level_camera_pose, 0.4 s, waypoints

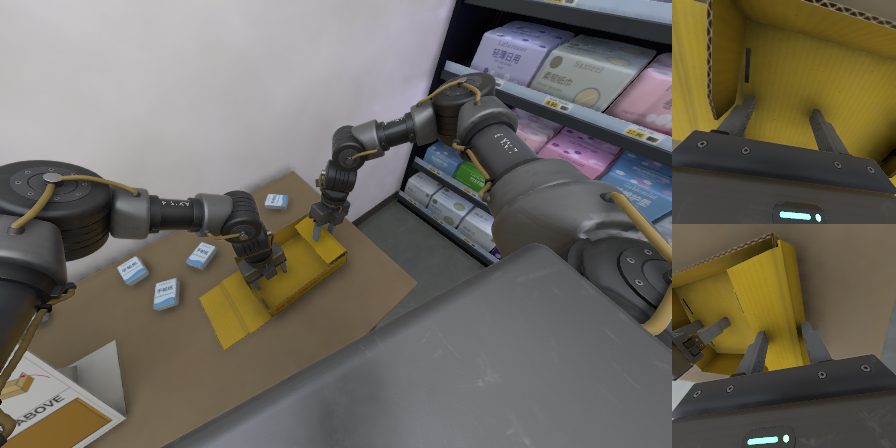R -40 600 411, -24 95 -19, 73 30 61, 47. L -192 651 292, -1 100 1, 78 0 63, 76. Base. Camera 666, 0 80 60, 100 0 0
R490650353476595481573530561047 L452663323499600501578500563076 B500500500

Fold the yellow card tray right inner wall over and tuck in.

R490652353483597485575523562046 L452666323500600500578500563076
